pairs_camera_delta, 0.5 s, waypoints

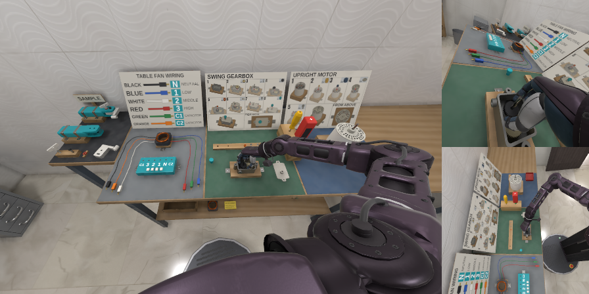R 103 78 664, -18 74 65, -78 -51 36, 22, tips 11 16 104, 12 63 105, 5 38 53, -8 36 47, -18 35 43. Base. Head -17 52. Camera 1449, 0 -61 -79

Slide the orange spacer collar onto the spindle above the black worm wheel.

position x=+5 y=-54 z=-32 rotation rx=-0.4 ry=+4.5 rz=+5.7 grip=-6 thumb thumb_x=+1 thumb_y=+5 thumb_z=+0 index index_x=+0 index_y=-3 index_z=+0 middle middle_x=+0 middle_y=-1 middle_z=+9 ring ring_x=+0 ring_y=-2 ring_z=+8 little little_x=+1 little_y=-2 little_z=+7 | base forward=+0 left=+0 turn_left=+0.0
